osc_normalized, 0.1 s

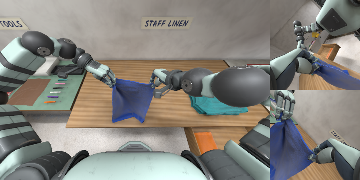R 381 -77 1193, 12 24 -96, 96 21 17, 0, tips 14 32 106, 18 43 106, 7 44 106, -10 38 102. L 381 114 1192, -11 -32 -94, 32 88 -34, 0, tips 11 -40 102, 18 -47 105, 3 -49 106, -11 -41 102. Base. Head 0 55. Camera 127 1 1516, 57 0 -82, 0 -100 0

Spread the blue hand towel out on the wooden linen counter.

[0.035, -0.004, -0.045, 0.000, -0.008, -0.001, 1.00, 0.000, 0.000, 0.000, 0.000, 0.000, 0.000, 0.000, 0.000, 0.000, 0.000, 0.000, 0.000, 0.034, 0.000, -0.049, 0.000, 0.000, 0.000, 1.00, 0.000, 0.000, 0.000, 0.000, 0.000, 0.000, 0.000, 0.000, 0.000, -0.004, -0.006, 0.002, 0.000, 0.000, 0.000, 0.000, 0.000]
